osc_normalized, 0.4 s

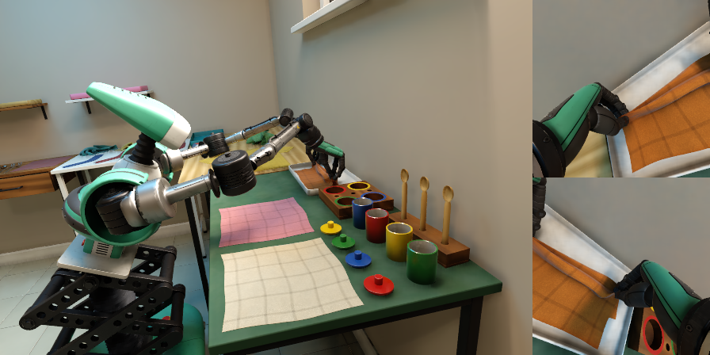R 777 -19 824, -1 1 -100, 100 -4 -1, 0, tips 15 45 124, 22 52 126, 4 52 126, -13 47 121, -28 49 109. L 792 180 819, 0 0 -100, -100 5 0, 0, tips 16 -38 124, 22 -52 125, 3 -53 126, -12 -48 122, -28 -49 110. Base. Camera 377 -1005 1189, 16 94 -31, 97 -20 -11

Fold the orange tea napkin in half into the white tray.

[0.082, -0.001, -0.082, 0.000, 0.000, 0.000, 1.00, 0.000, 0.000, 0.000, 0.000, 0.000, 0.000, 0.000, 0.000, 0.000, 0.000, 0.000, 0.000, 0.000, 0.000, 0.000, 0.081, -0.007, -0.086, 0.000, 0.000, 0.000, 1.00, 0.000, 0.000, 0.000, 0.000, 0.000, 0.000, 0.000, 0.000, 0.000, 0.000, 0.000, 0.000, 0.000, 0.000, 0.000, 0.000, 0.000, 0.000]
